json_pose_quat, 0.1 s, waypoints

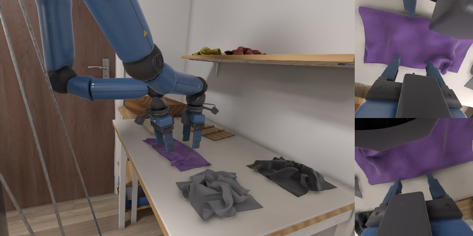R 535 80 38, -1 0 -100, -2 100 0, 70. L 423 84 34, 22 2 -97, 11 -99 0, 71. Base. Camera 132 -596 336, 43 87 -25, 90 -42 8
{"right": {"position": [0.535, 0.080, 0.038], "rotation": [0.003, 0.009, -1.000, 0.000], "gripper": 0.070}, "left": {"position": [0.423, 0.084, 0.034], "rotation": [0.006, -0.992, -0.053, -0.112], "gripper": 0.071}, "base": [0.000, 0.000, 0.000]}

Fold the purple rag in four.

{"right": {"position": [0.534, 0.088, 0.029], "rotation": [0.003, 0.035, -0.999, -0.002]}, "left": {"position": [0.425, 0.083, 0.027], "rotation": [0.006, -0.993, -0.053, -0.108]}, "base": [0.000, 0.001, 0.000]}
